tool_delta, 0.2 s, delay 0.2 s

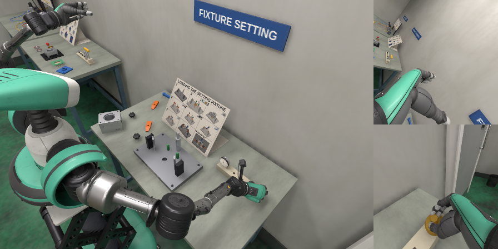R 326 896 535, 28 76 58, 91 -1 -41, 15, tips 15 30 124, 24 59 125, 6 61 125, -10 41 62, -21 40 56. L -425 270 1007, 87 10 47, 47 4 -88, 96, tips 15 12 123, 21 -106 124, 4 -106 125, -13 -107 122, -28 -104 102. Base. Camera 963, 0 68 73, 100 0 0

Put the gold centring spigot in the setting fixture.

R505499493500500500485t501517495i498490497m499492497r499501495l500500496 L500500500 B500500500
